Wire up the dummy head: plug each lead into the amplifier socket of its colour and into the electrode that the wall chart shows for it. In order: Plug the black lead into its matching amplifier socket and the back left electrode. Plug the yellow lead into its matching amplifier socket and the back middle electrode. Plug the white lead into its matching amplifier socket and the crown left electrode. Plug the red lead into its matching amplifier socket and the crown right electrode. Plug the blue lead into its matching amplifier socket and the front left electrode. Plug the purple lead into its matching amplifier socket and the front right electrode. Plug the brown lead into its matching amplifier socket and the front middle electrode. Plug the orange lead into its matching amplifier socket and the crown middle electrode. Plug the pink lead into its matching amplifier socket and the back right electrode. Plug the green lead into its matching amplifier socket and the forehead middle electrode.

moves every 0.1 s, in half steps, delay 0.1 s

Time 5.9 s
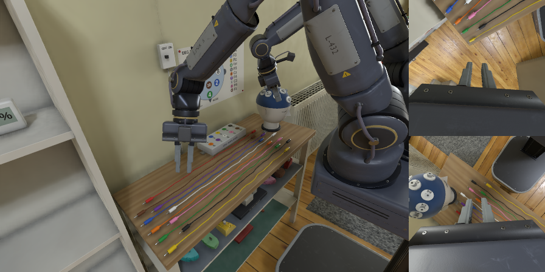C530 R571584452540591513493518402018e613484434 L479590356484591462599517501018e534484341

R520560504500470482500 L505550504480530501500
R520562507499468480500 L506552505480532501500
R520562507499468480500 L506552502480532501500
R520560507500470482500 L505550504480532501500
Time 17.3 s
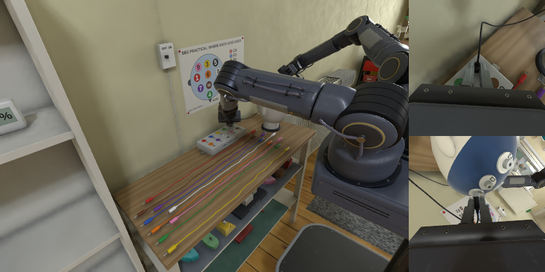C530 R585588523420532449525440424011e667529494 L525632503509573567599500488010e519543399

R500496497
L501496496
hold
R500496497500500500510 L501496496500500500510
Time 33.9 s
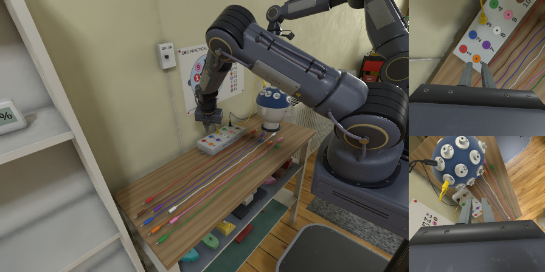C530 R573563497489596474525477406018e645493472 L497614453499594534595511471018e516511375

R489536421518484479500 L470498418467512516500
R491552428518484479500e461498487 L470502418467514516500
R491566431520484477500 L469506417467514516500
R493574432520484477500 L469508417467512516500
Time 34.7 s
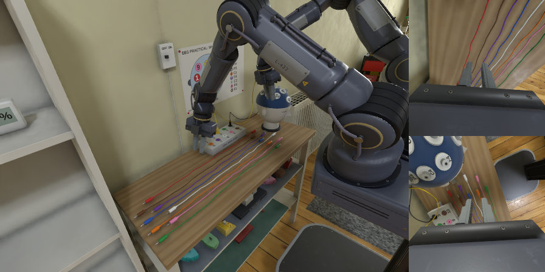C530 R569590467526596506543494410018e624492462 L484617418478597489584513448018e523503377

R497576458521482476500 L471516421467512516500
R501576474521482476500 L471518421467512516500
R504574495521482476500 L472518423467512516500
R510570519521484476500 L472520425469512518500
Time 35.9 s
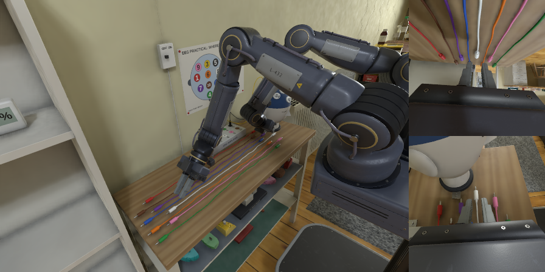C530 R573633477554567550568500427018e585528451 L466634377446567449568500427018e525520397

R503506500
R503500500500500500500
hold
hold
hold
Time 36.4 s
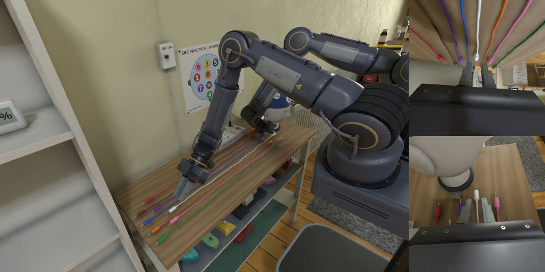C530 R574635478554567551568500427018e585529452 L466635377445567450568500427018e524522398

hold
L503498503
R502500501
hold
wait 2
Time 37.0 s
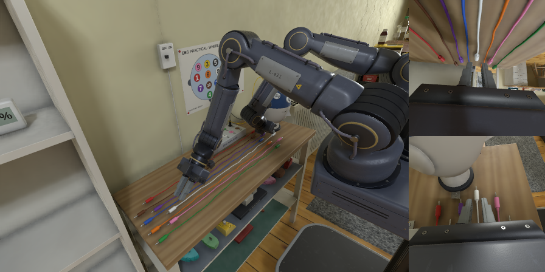C530 R574635478554567551568500427018e585530452 L466635377445567450568500427018e524522398

R512510508 L491510489500498500500
R523524520501502498500 L480524480
R527530524 L477530475500498500500
R527530524 L479530476
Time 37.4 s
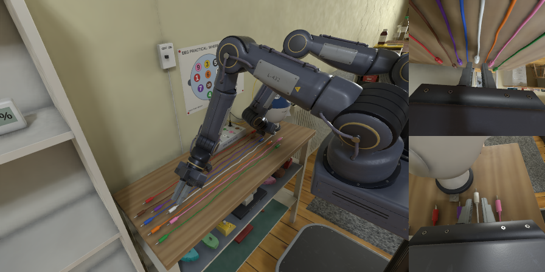C530 R577638481555567550568500426018e585531453 L463639375446567449569500427018e522525397

R522522517 L483520483
R512510508 L492508491
R506502502 L498500496
hold
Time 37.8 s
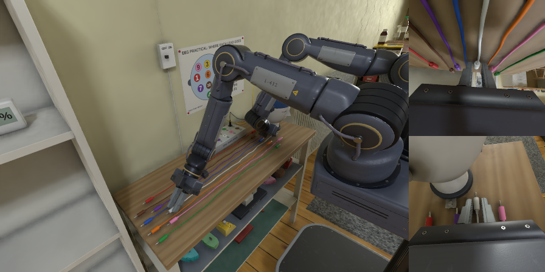C530 R580642484555567550568500426018e586534455 L460643371446567449569500428018e519530396

hold
R500500500499500502482 L503498500500500500482
hold
R503498500
hold
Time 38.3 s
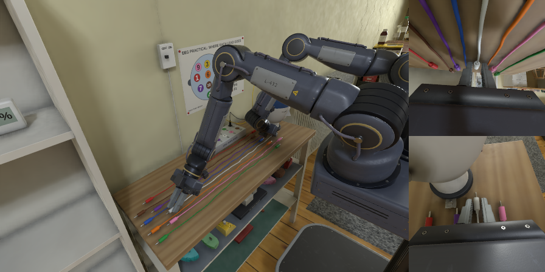C530 R580643484555567550568500426018e586534456 L460643371446567449569500428018e519530396

hold
hold
hold
hold
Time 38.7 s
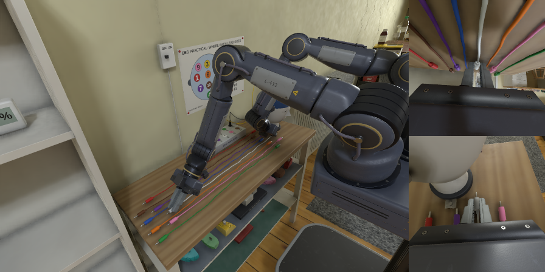C530 R580643484555567550568500426010e586534456 L460643371446567449569500428011e519530396

hold
hold
R500488497 L503492500
R495476493500502500500 L506482502
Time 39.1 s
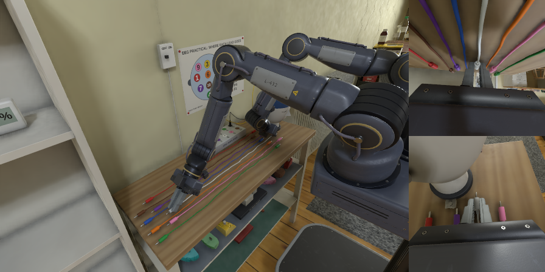C530 R580643484555567550568500426010e586534456 L460643371446567449569500428010e519530396

R489458482499504504500 L509470508501500498500
R484446470496508510500 L512462513503500497500
R475436452491514519500 L516458522507500492500
R470434440487518524500 L519456530511500488500
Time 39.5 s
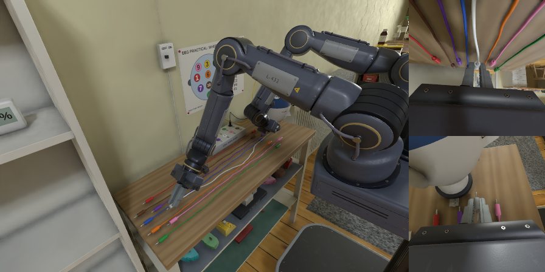C530 R577634480553570548565502424010e588527455 L461637373447568450569500428010e521524395

R466434433486520525500 L522456535513500485500
R462432427486520528500 L524456539516500485500
R464434426486520528500 L526456544517500483500
R464432423485522529500e538448502 L526456549517500480500
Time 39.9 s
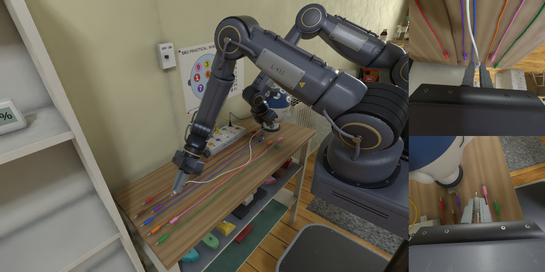C530 R570620466544583534553506416010e595512453 L465628381455578457569500427010e522512387

R465434430483522528500 L526456549517500480500
R469434438485522527500 L528456551519500482500
R474436451486522528500 L526456552519500482500
R481438467486522528500 L526456552516500482500
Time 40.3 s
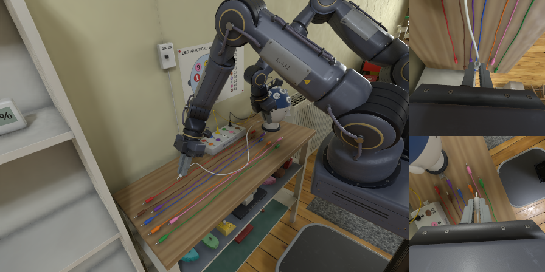C530 R562605451529594518537506407010e604500453 L471619392466589468569500427010e522503377

R491442492485522529500 L529458555516500482500
R504446514485520529500 L529462555517500480500
R514448536486520528500 L528466556519500482500
R521450555486520528500 L528470556519500482500
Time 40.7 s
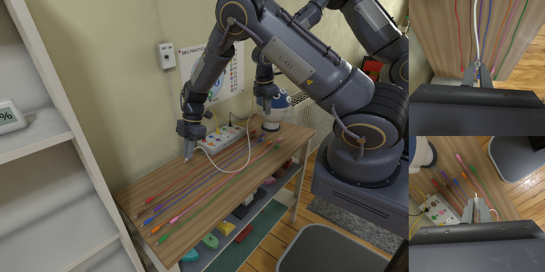C530 R559593448510599504521502402010e618491456 L476610404480596480568499427010e522499370

R527452569486520528500 L531476559517500480500
R532454579486520528500 L531484562516500482500
R534454583486522528500 L530494563517498483500
R534452588486522528500 L531500564519500482500
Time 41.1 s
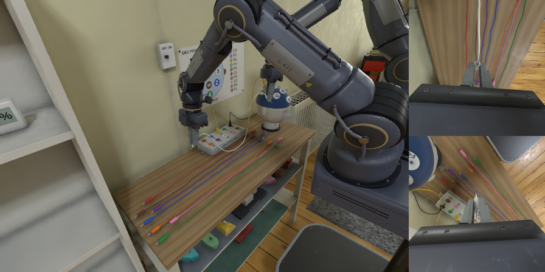C530 R564582462489599494506495400010e639485461 L482605417493599492568499427010e521500368

R536452590486520528500 L533504566519500482500
R537452588486520528500 L532508567519500482500
R536452587486520528500 L530508569519500482500
R536452590486520528500 L530510569519500482500
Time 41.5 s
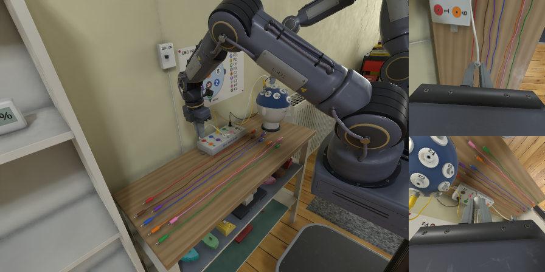C530 R571572481467593487492484402010e657484462 L489606431507600505568499427010e517505370

R534452588486520528500 L532510567519500482500
R536452587486522528500 L533510566519500482500
R537458583488520526500 L531510564517500483500
R537466580489520528500 L533512566519500482500
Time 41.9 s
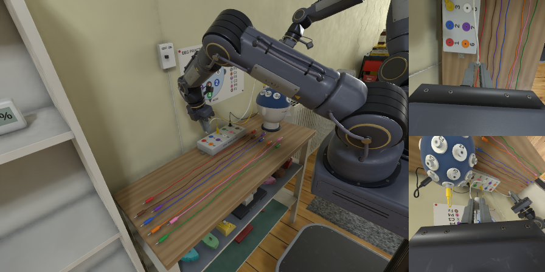C530 R579562501446583485482471406010e668486463 L496608447521596518568499427010e514514374

R538478573488522529500 L534514564519500482500
R538490563486522528500 L537514561519500482500
R537508546486520528500 L536516556519500482500
R536526534486520528500 L536520553517500480500
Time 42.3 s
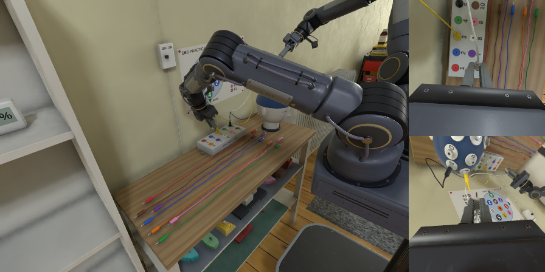C530 R587557517428568488475458413011e675490466 L503611461534589531568499427010e511523378

R537544519486520528500e550542522 L537522546516500482500
R537558509488520526500e554548523 L537526540517500483500
R535570499489520525500e554554523 L535528533515498486500
R526572491490516523500e548558524 L527530526511498491500
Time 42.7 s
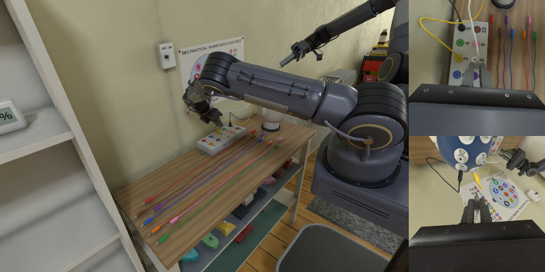C530 R595566523414551494472444422011e685498470 L511617472546579541568499426010e509535382

R516566485493512518500 L520532517507500495500
R503554481495508509500 L511530509503500497500
R495536482497504503500 L506524502501500498500
R492520485 L501516498
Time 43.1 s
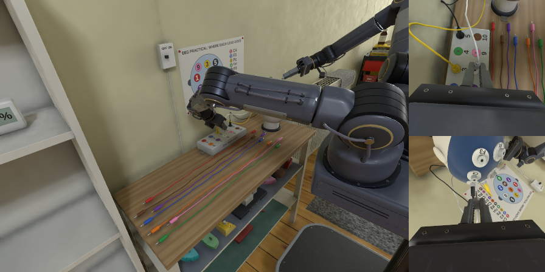C530 R599580521408539500473436428011e694509474 L516624476549575545568499427010e508543384

R495508490500500500500
L500500497
hold
R500498497
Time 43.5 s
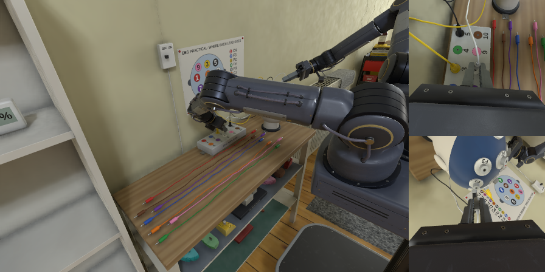C530 R598583519408538500473435429011e695511476 L516626477549574545568500427010e508545384

hold
hold
L500498497
R498498496 L498498496
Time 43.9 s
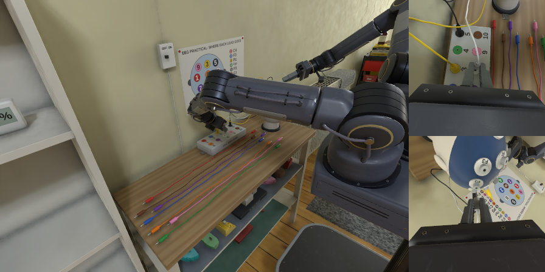C530 R598583519408538500473435429011e694511476 L516626477549574545568500427010e508545384

hold
hold
hold
R498502496502500501500 L501504498
R495504493 L500508500
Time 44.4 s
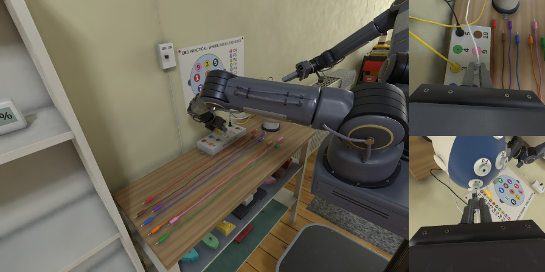C530 R597583519408538500473435429011e694511476 L515626476549574545568500427010e508545384

R492508491 L500512500
R491510489499498502500 L500516500
R492508491 L500514497
R495506493 L500510497
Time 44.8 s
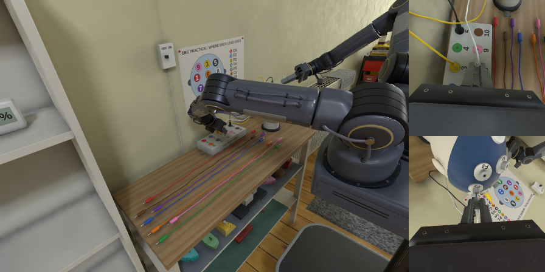C530 R596586518407537500474435429011e695513477 L516629477550574545568500427010e508547385

R497504492
R498502493501500498500
hold
hold
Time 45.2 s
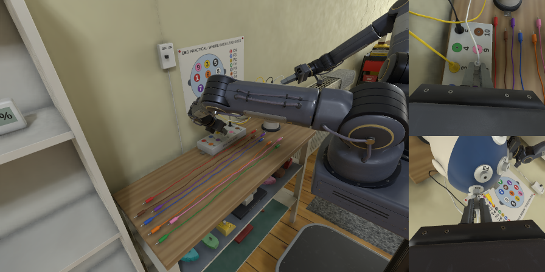C530 R595586517407537501474435429011e695514477 L516630477550574546568500427011e508548385

hold
R498504493 L498508496
R495506490 L498512496
R494510489 L498516496
R492512488 L498518496
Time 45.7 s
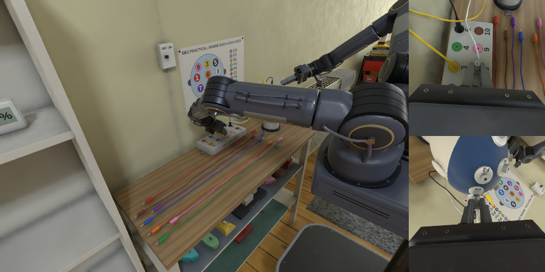C530 R595587517407537501474435428011e695514477 L515630477550574546568500427011e508549385

R491514486 L498522496
R491514486 L500526494
R494510489
R495508490
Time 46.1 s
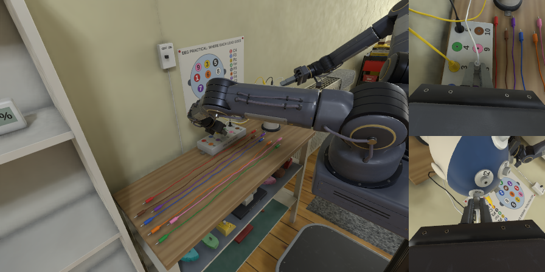C530 R594588516407536501474435428011e696516478 L515631477550573547568500427011e508550385

R498502493 L501516496
R500498497 L501508496
R501496498
L501506496
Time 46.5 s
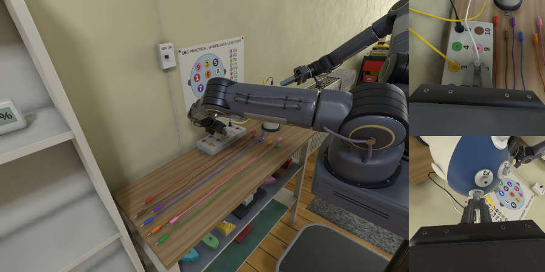C530 R594588516407537500474435429011e695516478 L515631477550573546568500427011e508550385

hold
hold
R500496497500500500510 L501500496
R500496497500500500507 L501494496
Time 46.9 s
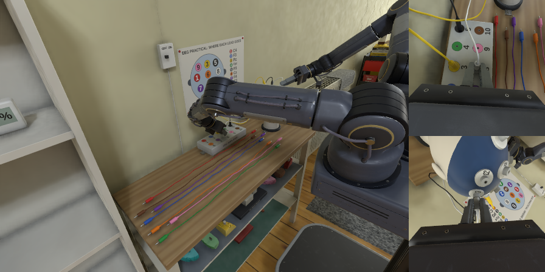C530 R594588516407538500474435429011e695515478 L515631477550573546568500427011e508549385

L501484496
L501476496
L500476497
L500484497
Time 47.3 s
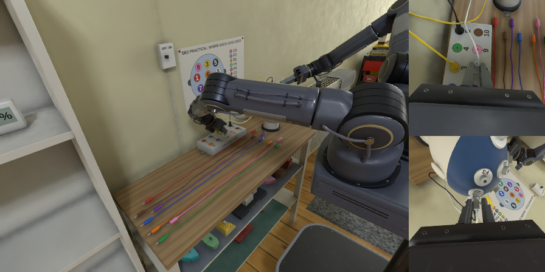C530 R594587516407538500474435429018e695514478 L516628476549574545568500427011e508547385

hold
hold
L500498497
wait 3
L507502492
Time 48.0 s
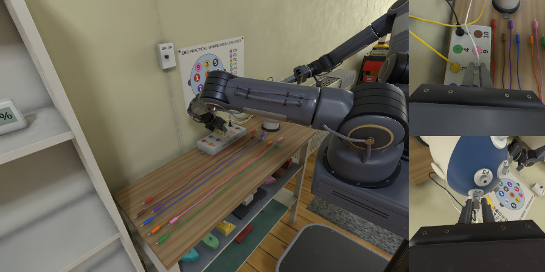C530 R594587516407538500474435429018e695515478 L515626476549574545568500427011e508545384

L512506486
L509508489503500500500
L501508496
L491506508
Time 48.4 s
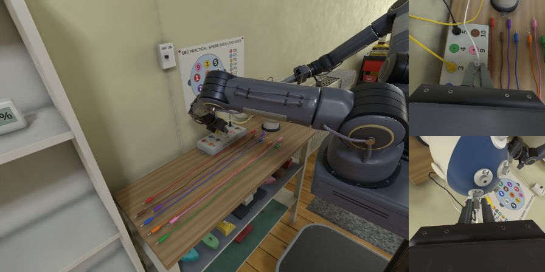C530 R594587516407538500474435429018e695515478 L517628475549574546568500427011e508545383

L481500518
L479498524
L479498521
L491494508
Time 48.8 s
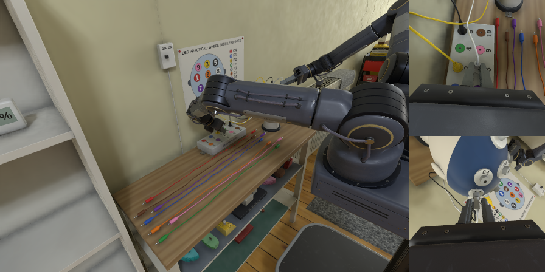C530 R594588516407538500474435429018e695515478 L514628479550574546568500426011e509549386

L507490492
L514492483
L516498479
L512508484
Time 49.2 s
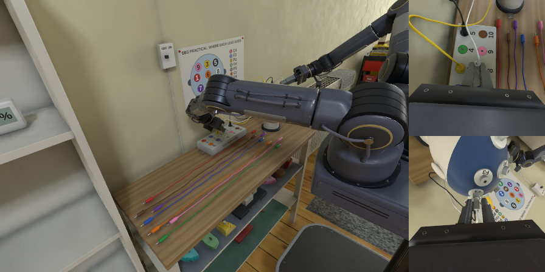C530 R594587516407538500474435429018e695515478 L514627479549574546568500427011e509548386

L505514491
L503512497
L501508498
L500508497
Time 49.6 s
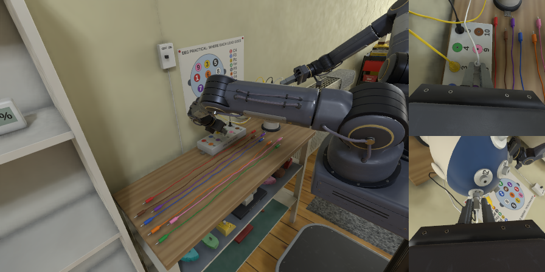C530 R594587516407538500474435429018e695515478 L515629477550574546568500427011e508548384

hold
hold
hold
hold
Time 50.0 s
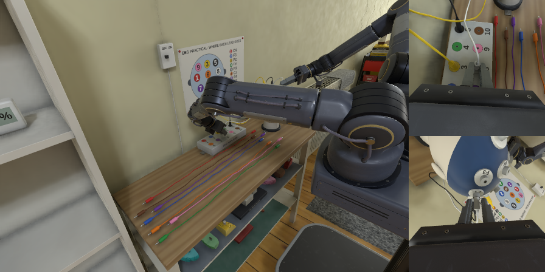C530 R594588516407538500474435429018e695515478 L515630477550574546568500427011e508549385

L500504497
L500508497
L500514497
L500520497
L500522497
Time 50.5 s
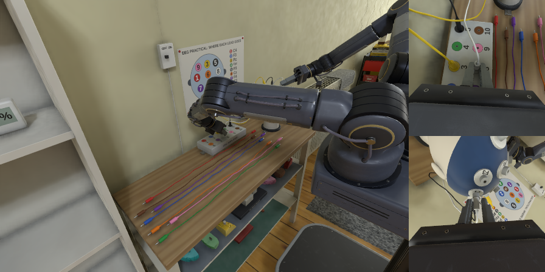C530 R594587516407538500474435429018e695515478 L515631477550573546568500427011e508550385

L500524497
L500518497
L500516497
L500508497
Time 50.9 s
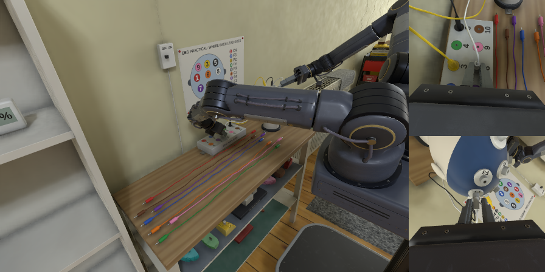C530 R594587516407538500474435429018e695515478 L515632477550573547568500426011e508551385

L501500498
hold
L501498498
hold
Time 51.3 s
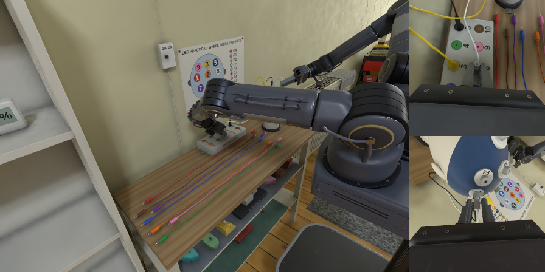C530 R594588516407538500474435429018e695515478 L515632477550573546568500427011e508550385

hold
L501498498499500502510
L501498498499500502507
L501498498500500500500
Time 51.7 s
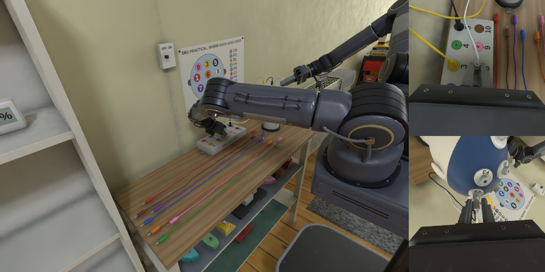C530 R594587516407538500474435429018e695515478 L515632477549574546568500427011e508550385

hold
L500500497
hold
R507496498 L498494496
R517490502 L495486493
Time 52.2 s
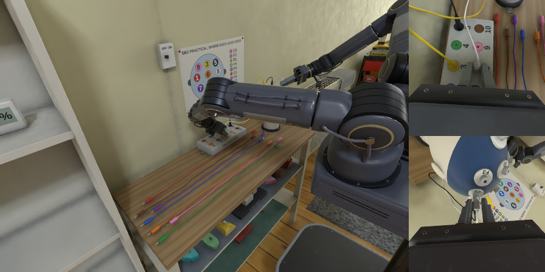C530 R594587516407538500474435429018e695515478 L515632477549574546568500427018e508550385

R530476502501498498500 L489474488
R541462501503496497500 L485462481
R538450499504494493500 L479458476497500503500
R530440497509488487500 L474456472495500506500
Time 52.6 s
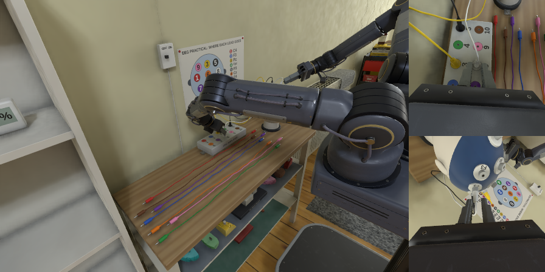C530 R600583517408539499474436428018e696509474 L513627475549574546568500427018e507546383

R516432490511482481500 L472460468491500511500
R502428483513480476500 L468468464487500515500
R487426481515478473500 L465474458483500517500
R476430476515476473500 L463480454481500518500
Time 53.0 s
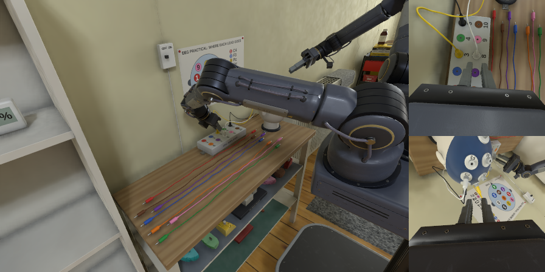C530 R604569516414551492475445420018e690495465 L507619468543581541568501427018e508536379

R463442473515476473500 L463484452482500521500
R453456469515476473500 L460488449482500521500
R444476464515478473500 L460492449480500520500
R434492461515476473500 L458492448480500520500
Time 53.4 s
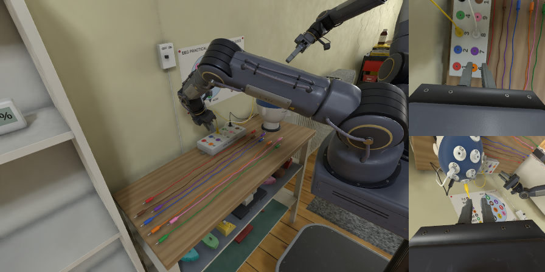C530 R596557510429569485480460411018e681487460 L498616458530591529568501427018e510525378

R429510459517476475500 L459494446482502521500
R426524457517478475500 L461494447482502521500
R423532454515478473500 L460496449480500520500
R419538453515478473500 L458500445480500520500
